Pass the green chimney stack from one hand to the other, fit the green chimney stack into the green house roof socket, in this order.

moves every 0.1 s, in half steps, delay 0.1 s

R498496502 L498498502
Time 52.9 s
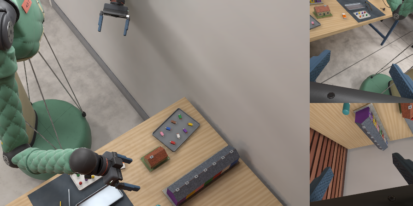C558 R496818377575566506474521594110e371864416 L464828555486551415401497515110e395827698

Le497518486
Le486540469
L498498500e477558454
Le476562448
Le474564442
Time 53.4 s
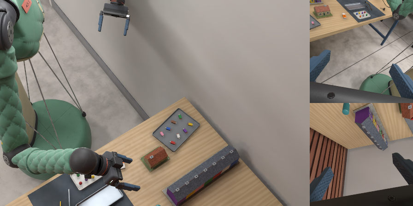C558 R496818377575566506474521594110e371864416 L464828555485551415401497515110e392833694

Le476562440
Le477560436
Le479560432
Le479558430
Le481552432
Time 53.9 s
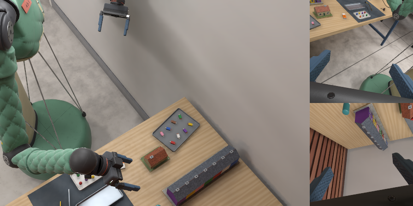C558 R496818377575566506474521594110e371864416 L464828555486551415401497515110e384849678

Le491532453
hold
hold
R498496502498500498500 L500498502500500500460
R496496504492496493500 L511506491504498500460
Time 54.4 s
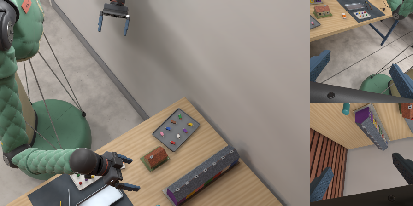C558 R496818377575566506474521594110e371864416 L464828555485551415401497515110e381856669

R494494506485494487500 L526514478508496499460
R494492506481492485500 L545524459512492499460
R496490506481492485500 L562532448516490501460
R496490506481490485500 L573538439518490501464
R494488506481490483500 L575538437516490499500e579512434
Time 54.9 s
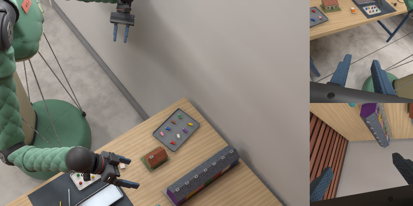C558 R495817377581558502472536589110e366866419 L475834546490559420401495509027e392858663

R492486505481492483500 L577538433516488499500e578512428
R492486505481492485500 L577536437516488499500e575506429
R492486505481492485500 L577534437516490499500
R491484507481490483500 L579534436516490499500
R491486507481490483500 L577534435516490499500
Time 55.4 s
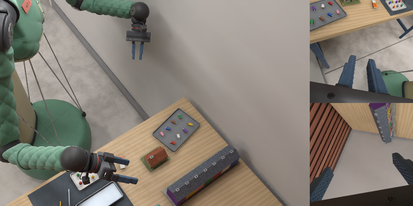C558 R494814378589546500471555578110e359867423 L495845528496570429400494500022e411860645

R492484505481492483500 L577536435514490499500
R492484505481492483500 L577536435514490499500
R491484507481492485500 L577536437514490499500
R491486507481490485500 L577536437516490499500
R491486507481490483500 L577536435516490499500
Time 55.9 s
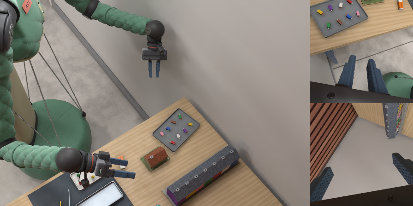C558 R493811380594533501475571565110e352868427 L516855511501579439401494491022e428857627

R489486507481492483500 L575538437516490499500
R489484507481492485500 L575540437516488499500e564468422
R489484507481492485500 L573544441518488499500e562464424
R489486507481490483500 L572546443520488499500e560462420
R487488509481490483500 L568552445522486500500e554462414
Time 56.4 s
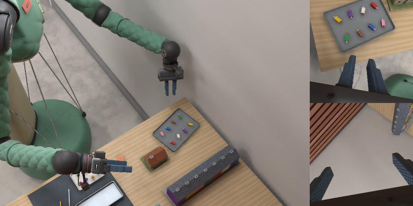C558 R491808381598519504482585550110e346868429 L536867494506588452402496481022e444850608

R487486507481492485500 L558554452522484500500e546462419
R487486509481492485500 L538548469520486499500
R489488509483492485500 L521538486516490499500
R491492507489494489500 L508522499510494499500
hold
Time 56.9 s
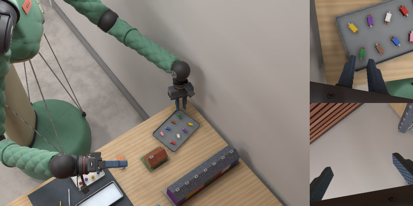C558 R489806382599507509490593535110e339867430 L547879484509595469405500470022e454843591

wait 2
R498496502
hold
R496494504 L496496502
R496492506 L496494502
L496494502
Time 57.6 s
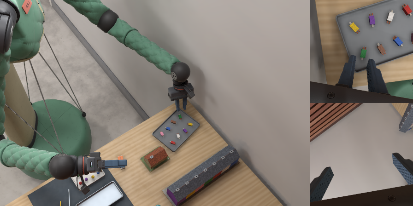C558 R488806382599506510491594534110e339867430 L547880484510595470405500470022e454843591

hold
hold
L496514500500498500500
L494532496
L494544496
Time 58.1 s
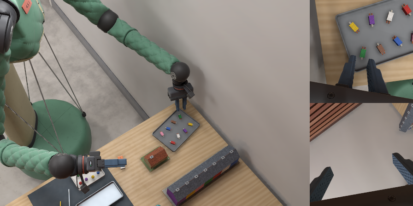C558 R488805383599506510491594534110e339867430 L547880484510595470405500469022e453843591

L496546496
L498538500
L498526502e503498492
hold
L498500502
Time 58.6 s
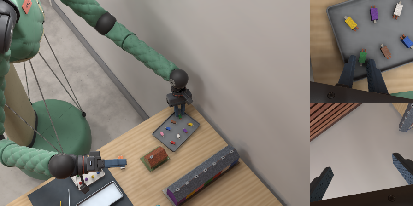C558 R488806383599506510491594534110e339867430 L547891483510595470405500469022e451845589

L496496500
hold
R498496504498500498460 L498496502500498500478
R497496510489498491460
R495496516479494484460
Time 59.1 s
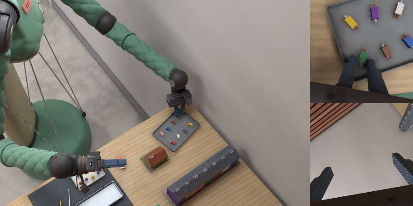C558 R488805383599506510491594533110e339867430 L546892483510595470405500468022e451845589

R495496520473492480460
R493496520472492478460
R492498521470492478464
R492498523470492478500 L498494502500502500500
R492498523472492478500 L492478497498510502500
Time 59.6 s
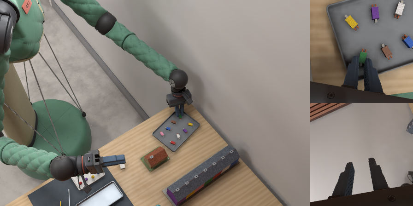C558 R487805387598492516506599511024e336868435 L546892483510595470405500468011e451845589

R490500523472492478500 L487458491498520504500
R488500523472492478500 L474434476496526504500
R488500525472492478500 L461416461496530506500e525474482
R488500525472492478500 L450408450496530506500e526474474
R488500525472492478500 L444408444496530506500e524474468
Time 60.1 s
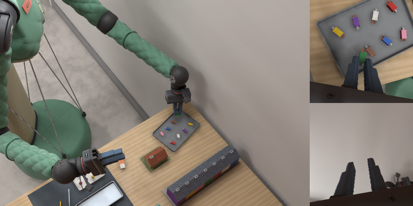C558 R485806393594479526525596487024e340871444 L542880479502594467401497485011e454843588

R490500525472492478500 L440412439496528506500e521476459
R490502525471494480500 L442412442498524506500e521474455
R490502527469492480500 L442414440498524506500e520472451
R490502527470492478500 L438414439496524506500e518474449
R490500527472492478500 L440414439496522504500e516472447
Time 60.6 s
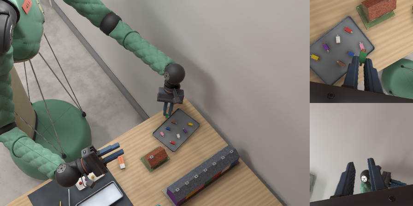C558 R483807399587470539544583465024e346874451 L527858463490593465401492509011e458837580

R490502527471492480500 L438416439498522504500e514472445
R492498527471492480500 L438416437498522504500e528456452
R492500525472492478500 L438418439498522504500e543440465
R494500528472492478500 L440416441496522506500e552426476
R496500528471492480500 L440418441496522506500e552420474
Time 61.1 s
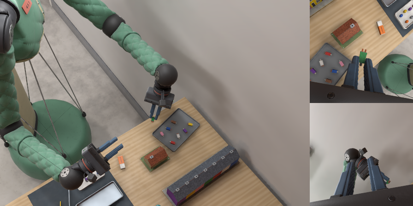C558 R481808405578466553561561450024e352875454 L512837447480592466405490529011e465828570

R498498528469492480500 L440416441496522506500e549418465
R498496526472492478500 L440416441496524506500e547412463
R500496526472492478500 L440414441496526506500e547402459
R502496526472492478500 L444418446496524506500e539406457
R504494526471492480500 L457436461496520504500e527426464
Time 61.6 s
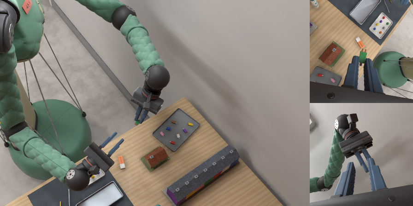C558 R482809412567468567574534442024e357876452 L496816431469590469414487549011e477806563

R506492523475492482500 L470456474496514504500e520440473
R503494516483496489500 L483472489498508502500e513460485
hold
hold
L498496502
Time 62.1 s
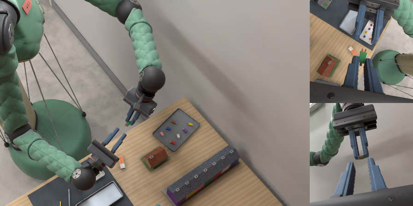C558 R483809416560472575580514441024e362875449 L490807424463588471420486558011e482794559

R500496504
R507492513
R514490523
R518488529500502500500
R516488527
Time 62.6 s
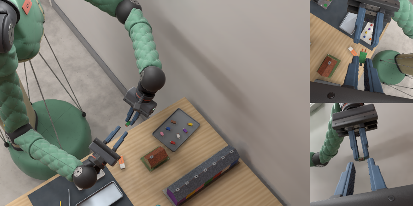C558 R485808418560472575580514441024e363876450 L490807424463588471420486558011e482794558

R512490521
R507492517
hold
hold
R498496502
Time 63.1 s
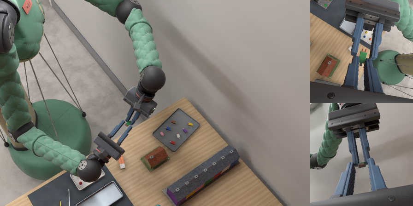C558 R488806423561472574579514441024e365876452 L490807424463588471420486558011e482794558

hold
R498496502500500500476
hold
hold
hold
hold
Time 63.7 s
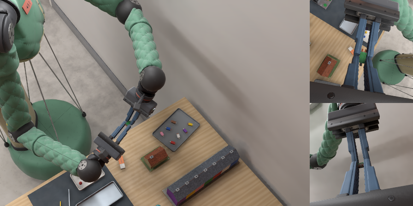C558 R488806423561472574579515441011e365876451 L490807424463588471420486558011e482794558

hold
L498498502500500500529
hold
hold
L498496502
hold
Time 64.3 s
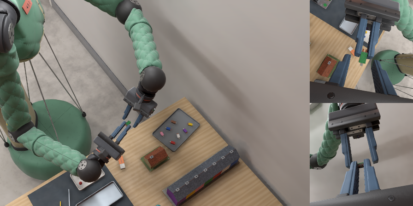C558 R488806423561472574579515441011e365876451 L490807424463588471420485558040e482794558

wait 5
L500488504
L505474508
R500500500500506506500 L507454509e514460497
R503504492499516516500 L504434502e524432498
R507510486496524524500 L502426498e521432490
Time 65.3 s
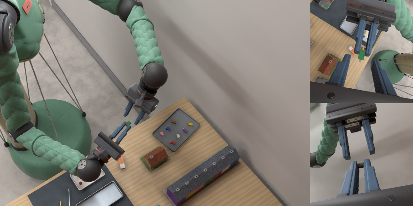C558 R489807422564474573577517438011e364876452 L491801425463588471420485558040e484791559

R515514485496526528500 L498440496e509456483
R527520484498526530500 L498460496e501476482
R535522485498526530500 L498482500e499490488
R545526485498528530500
R553528486498528530500
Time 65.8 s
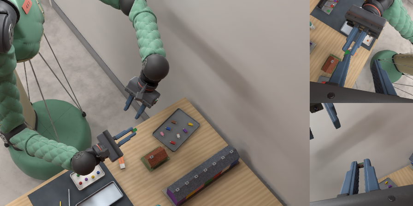C558 R495812418583495556555532423011e358875449 L492790424463588471420485558040e487780558

R557528488498526530500
R563530489496526530500e542498481
R567532487496528530500e555500490
R573536487498528530500e567500495
R575536489498526530500e574500497
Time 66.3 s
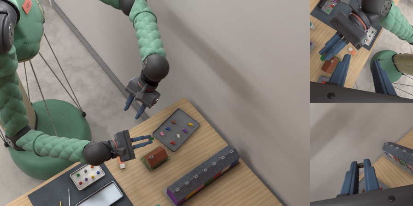C558 R512821414592519535525541412011e364874445 L492790424463588471420485558040e487780558

R577538490498526530500e582498502
R579538490496528530500e590496507 L496496502
R577538490496528530500e593494511
R579540490498526530500e599492513
R577542490498526530500e601488515
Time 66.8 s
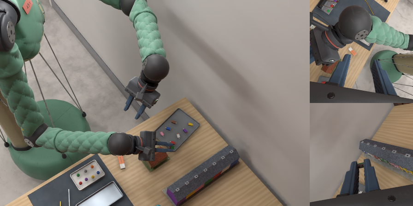C558 R533832410589543513492542410011e383874446 L492790424463588471420485558040e487780558

R577540492498528532500
R573540493496528532500
R571540493496526530500
R565540493498526530500
R563538493498526530500
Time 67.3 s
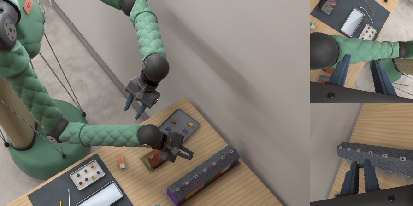C558 R553844407575566492461534414011e406870450 L492790424463588471420485558040e487780558

R557538494498528530500
R549538494496528530500
R540536497496526530500
R532534496498526530500
R524532498498526528500
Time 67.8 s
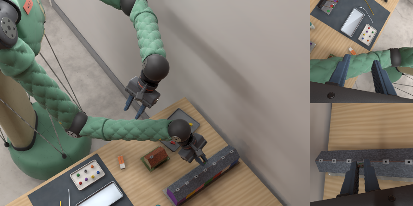C558 R567855405551583475435518427011e427863453 L492790424463588471420485558040e487780558

R514530497498526528500
R506528498498524528500
R500520500498518522500
hold
hold
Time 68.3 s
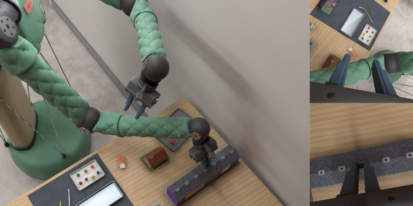C558 R570863404525591466419500441011e441856455 L492790424463588471420485558040e487780558

hold
hold
R498498502
R498502502
R498504504
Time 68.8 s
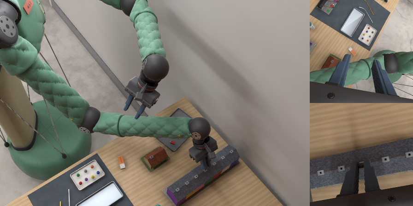C558 R570863404525591466419500441011e441855455 L492790424463588471420485558040e487780558

R498504504
R498504504
R498504502
R498504502
R498504502
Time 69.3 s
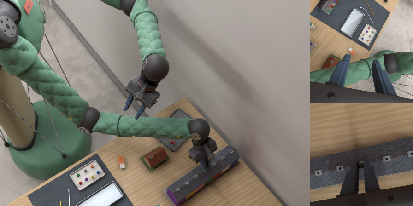C558 R570865405525591466419500441011e440856456 L492790424463588471420485558040e487780558

R498504502
R498504502
R498504502
R498506504
R498508504
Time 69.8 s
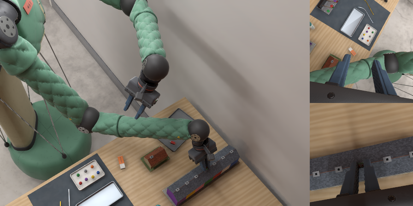C558 R570867404525591466419500441011e440856456 L492790424463588471420485558040e487780558

R498510504
R498510502
R498510502
hold
R498500504
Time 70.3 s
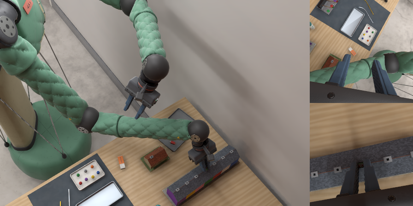C558 R570868404525591466419500441011e439857456 L492790424463588471420485558040e487780558

R498498504
R498496504
hold
R498496504500500500500
hold
hold
hold
R498494504
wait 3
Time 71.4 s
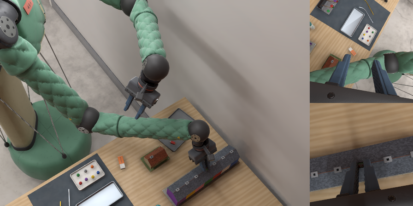C558 R570868404525591466419500441011e440857456 L492790424463588471420485558040e487780558

R498496504500500500529
R498498504
hold
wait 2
R498494500
R496482504
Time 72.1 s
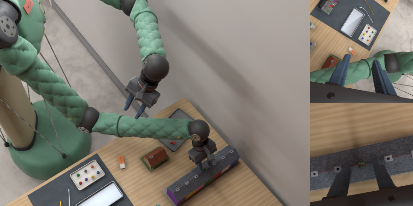C558 R570869405525591466419500441040e440857456 L492790424463588471420485558040e487780558

R491466509
R487446517
R482428523
R482418525 L498496504
R482418525
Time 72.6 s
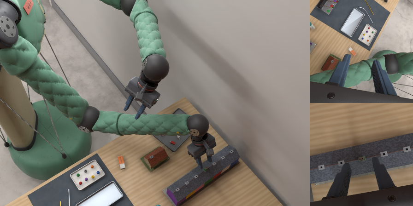C558 R568859407525591466419500441040e440856457 L492790424463588471420485558040e487780558

R487434519
R489458513
R494478506
R496490502
hold
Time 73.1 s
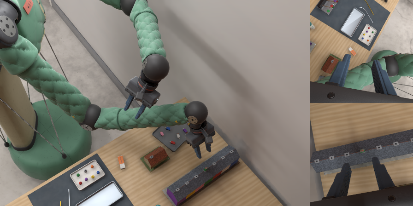C558 R565846412525591466419500441040e443855458 L492790424463588471420485558040e487780558

hold
hold
hold
hold
hold
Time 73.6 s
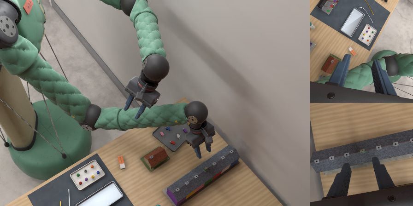C558 R565845411525591466419500441040e443855458 L492790424463588471420485558040e487780558

hold
hold
hold
hold
hold
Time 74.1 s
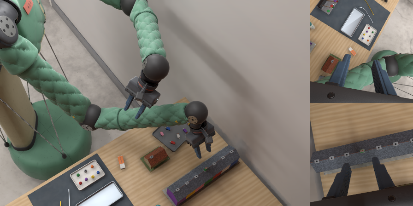C558 R565846411525591466419500441040e443855458 L492790424463588471420485558040e487780558

done
